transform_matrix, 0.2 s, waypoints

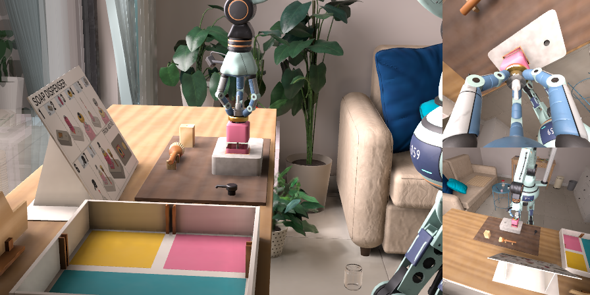R 493 -179 166, 1 0 -100, -98 -21 0, 27, tips 0 -21 146, 19 10 146, -18 12 146. Base. Camera 874 1455 537, -19 -94 -27, -98 20 1
matrix: 0.212 -0.977 0.005 0.493 -0.977 -0.212 -0.005 -0.179 0.006 -0.004 -1.000 0.166; gripper: 0.027; thumb: 0.000 -0.021 0.146; index: 0.019 0.010 0.146; middle: -0.018 0.012 0.146
base: 0.000 0.000 0.000

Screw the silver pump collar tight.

matrix: 0.203 -0.979 0.005 0.493 -0.979 -0.203 -0.005 -0.180 0.006 -0.004 -1.000 0.166; gripper: 0.048; thumb: 0.000 -0.032 0.147; index: 0.028 0.016 0.146; middle: -0.029 0.017 0.146
base: 0.000 0.000 0.001
